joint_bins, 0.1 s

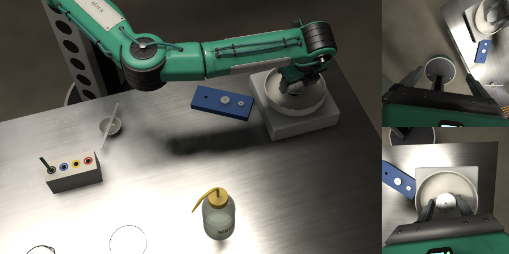R joints 85 27 -86 62 99 -93 76, 716 -191 95, -19 17 -97, 66 75 0, 56. L joints 107 17 -81 98 -72 101 -96, 501 -10 317, 0 0 -100, 0 -100 0, 110. Torso joints 625. Camera 863 -990 1097, -28 48 -83, 91 42 -6

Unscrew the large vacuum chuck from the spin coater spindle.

127 134 129 138 125 140 176 131 128 128 128 128 128 128 128 255 128
